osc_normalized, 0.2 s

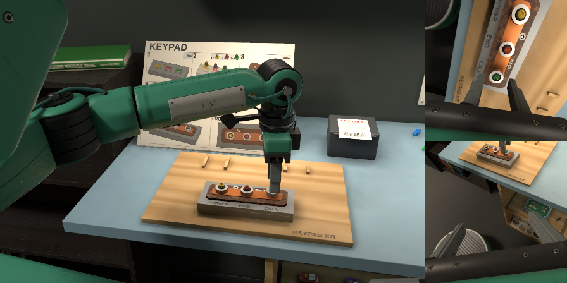R 374 -320 184, 49 54 -68, 72 -69 -4, 110. L 666 -110 83, 0 0 -100, 97 24 0, 40. Camera 0 -205 523, 84 28 -46, 30 -95 -3

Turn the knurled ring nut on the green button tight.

[0.000, 0.000, 0.000, 0.000, 0.000, 0.000, -1.00, -0.002, 0.003, -0.067, 0.000, 0.000, 0.000, 0.27]
